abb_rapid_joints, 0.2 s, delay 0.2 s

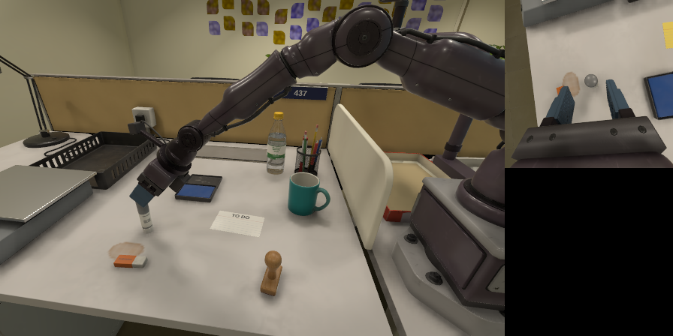R joints 3 64 -1 64 2 11 -1, 655 -34 126, 66 -3 -75, -6 -100 0, 54. Camera 374 376 415, 11 -88 -46, -99 -13 1
MoveAbsJ [2.7,63.7,-0.6,64.0,2.0,10.6,-1.2], vmax, fine, tool0;
g_MoveTo 53.6;

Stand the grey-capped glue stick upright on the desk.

MoveAbsJ [3.4,64.1,-0.2,63.0,1.9,11.1,-1.7], vmax, fine, tool0;
